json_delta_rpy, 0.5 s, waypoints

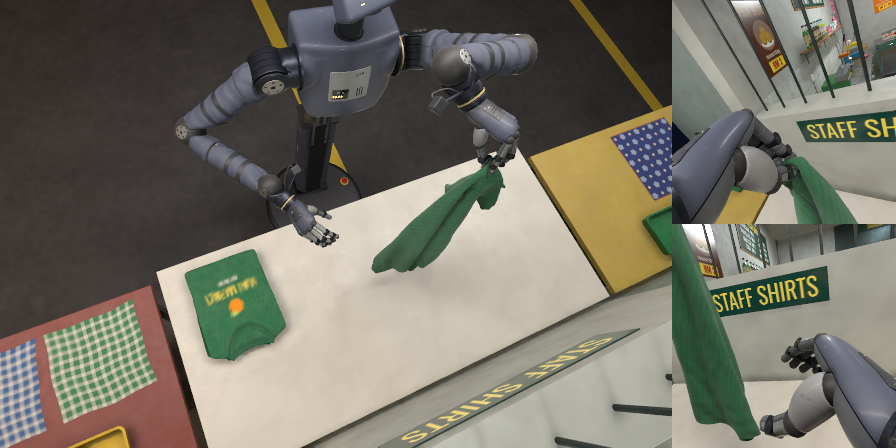R 469 -132 381, 32 79 -52, 90 -8 42, 74, tips 15 2 124, 21 91 125, 4 91 125, -13 91 121, -28 93 108. L 572 139 851, 47 11 -88, -64 -64 -42, 0, tips 14 -35 125, 22 -50 126, 2 -49 126, -13 -47 122, -27 -49 109. Base. Camera 865 -364 1584, -31 19 -93, 27 96 11

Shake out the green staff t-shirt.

{"right": {"position": {"x": -0.5, "y": -0.1, "z": 0.1}, "thumb": {"thumb_x": 0.1, "thumb_y": 0.1, "thumb_z": 0.0}, "middle": {"middle_x": 0.0, "middle_y": 0.2, "middle_z": 0.0}, "ring": {"ring_x": 0.0, "ring_y": 0.2, "ring_z": 0.0}, "little": {"little_x": 0.3, "little_y": 0.0, "little_z": 0.1}}, "left": {"position": {"x": 6.2, "y": -10.0, "z": 11.3}, "rotation": {"roll": -0.3, "pitch": -0.2, "yaw": 9.8}, "thumb": {"thumb_x": 4.8, "thumb_y": -37.2, "thumb_z": -18.8}, "index": {"index_x": -3.6, "index_y": 22.0, "index_z": -11.0}, "middle": {"middle_x": 3.2, "middle_y": 12.1, "middle_z": -6.4}, "ring": {"ring_x": 0.0, "ring_y": 0.2, "ring_z": -0.1}, "little": {"little_x": -0.1, "little_y": 0.1, "little_z": 0.0}}, "base": {"forward": 0.1, "left": 0.0, "turn_left": 0.0}}
